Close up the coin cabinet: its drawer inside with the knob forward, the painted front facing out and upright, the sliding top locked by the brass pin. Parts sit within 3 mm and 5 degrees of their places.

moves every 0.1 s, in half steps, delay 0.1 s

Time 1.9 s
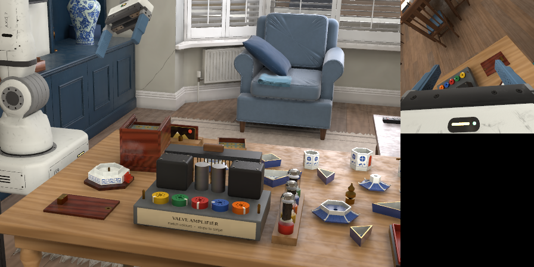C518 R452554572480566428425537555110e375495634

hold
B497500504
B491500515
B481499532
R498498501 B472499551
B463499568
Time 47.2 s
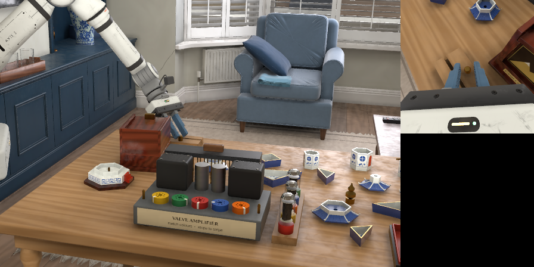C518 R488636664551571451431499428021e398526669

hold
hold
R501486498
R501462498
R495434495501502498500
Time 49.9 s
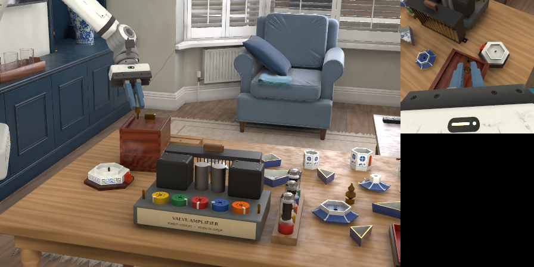C518 R458603626526571435407500463013e370504650

R514504454
R515514450
R511524466
R504522485
R502518494
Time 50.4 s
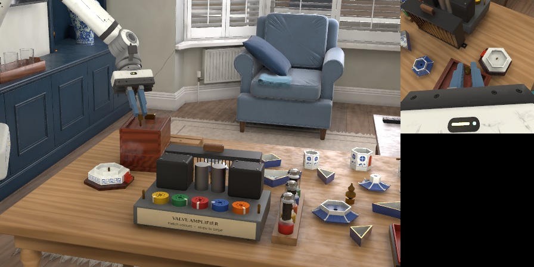C518 R461607617526571435407500463013e373505648

R500512500
R500512500
hold
hold
hold
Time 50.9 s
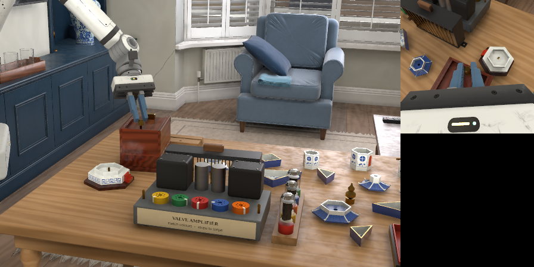C518 R461609617526571435407500463013e376506648

R500506500
R499512502
R499516502
R500516500
R498514499
R498508499
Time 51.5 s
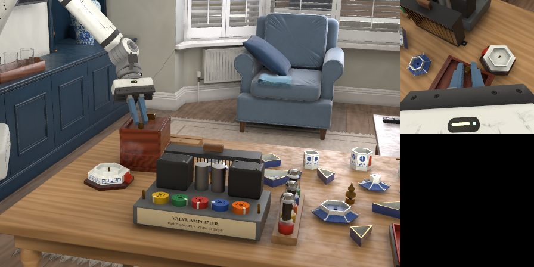C518 R461612617526571435407500462013e377507648

hold
hold
R500502500500502500511
hold
R500500500
hold
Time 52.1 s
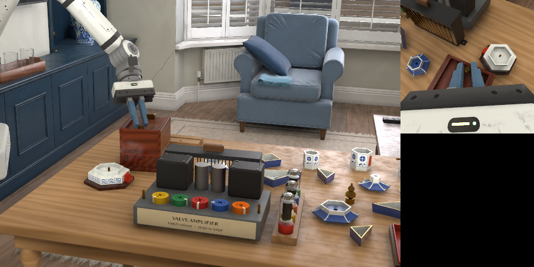C518 R461613617526571435407500463019e378508648

R498494501500500500515
R494468513
R489440526
R484418535
R483416539
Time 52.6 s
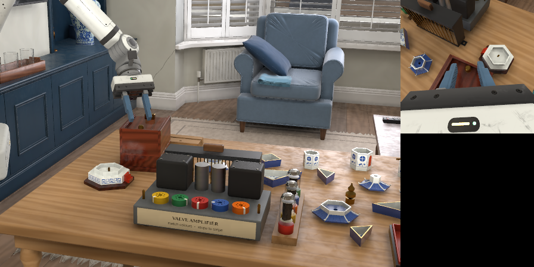C518 R460607619526571435407500463039e374505649

R486424536
R488440530
R493466517
hold
hold
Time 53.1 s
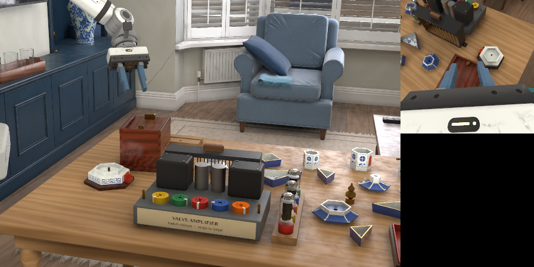C518 R457591627526571435407500463039e363501650

hold
hold
hold
hold
hold
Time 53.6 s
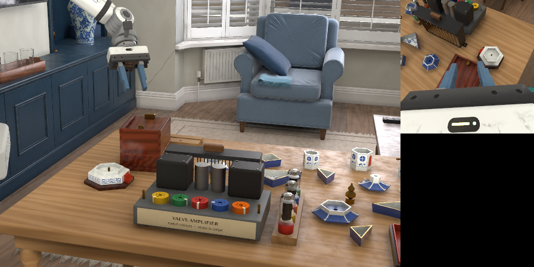C518 R457591627526571435407500463039e363501650

hold
hold
hold
hold
hold
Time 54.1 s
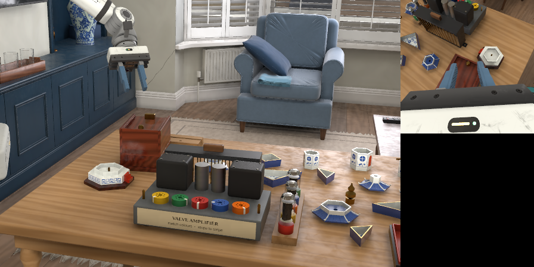C518 R457591627526571435407500463039e363501650

done
